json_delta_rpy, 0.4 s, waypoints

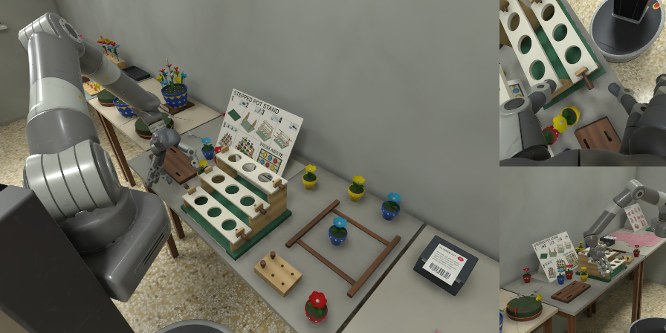R 523 134 144, -26 -47 -84, -42 84 -34, 97, tips 0 -61 176, 30 124 157, 0 59 178, -30 122 159. Base. Camera -200 -419 856, 72 28 -63, 31 -95 -6

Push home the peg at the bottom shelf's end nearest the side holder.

{"arm": {"position": {"x": -7.0, "y": -14.5, "z": -3.0}, "rotation": {"roll": 11.9, "pitch": -13.2, "yaw": -20.9}, "thumb": {"thumb_x": 0.0, "thumb_y": -0.4, "thumb_z": 0.0}, "index": {"index_x": 0.0, "index_y": -0.6, "index_z": 0.4}, "middle": {"middle_x": 0.0, "middle_y": 0.4, "middle_z": 0.0}, "ring": {"ring_x": 0.0, "ring_y": 3.0, "ring_z": -2.9}}}
